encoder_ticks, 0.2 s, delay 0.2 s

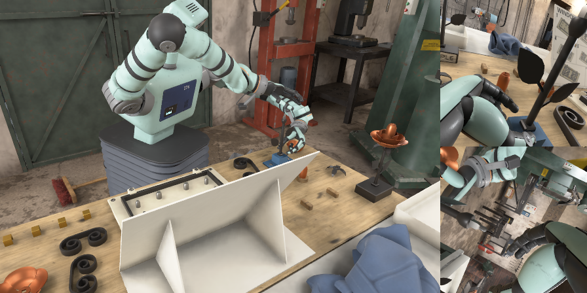R joints 149 40 -116 114 35 -46 64, 566 83 237, 91 -1 -41, 3 100 3, 50, tips 13 8 104, 18 70 105, 4 70 105. L joints 54 61 -42 97 140 -46 20, 541 108 52, -38 -82 -43, -90 43 0, 19, tips 13 -17 104, 13 -61 105, 6 -36 62. Torso joints 138. Base. Camera 891 -830 576, -49 73 -47, 83 56 1
3744,2499,723,3343,2447,1526,2775,50,13,8,104,18,70,105,4,70,105,2659,2746,1572,3152,3636,1529,2280,19,13,-17,104,13,-61,105,6,-36,62,138,0,0,2048

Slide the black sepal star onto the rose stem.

3791,2660,763,3461,2664,1497,2724,49,13,8,104,17,70,105,4,70,105,2701,2769,1595,3057,3689,1398,2255,19,13,-17,104,13,-62,105,6,-36,62,139,0,0,2048
